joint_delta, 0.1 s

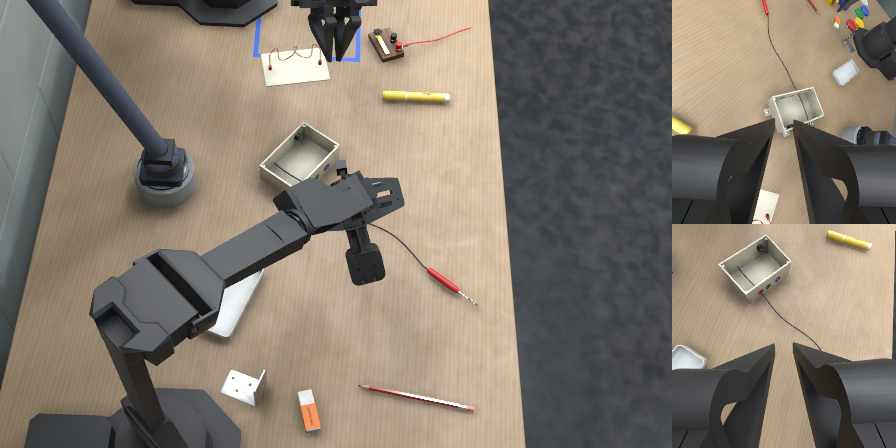R joints 45 0 109 25 52 106, 303 -126 1000, 1 48 -88, 96 25 14, 16. L joints 41 -11 121 39 49 147, 273 156 1022, 0 -63 -78, -81 -46 37, 16. Camera 265 -842 2128, 2 52 -85, 100 3 4

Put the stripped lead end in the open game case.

R512571467549508375500 L544497560576443510500
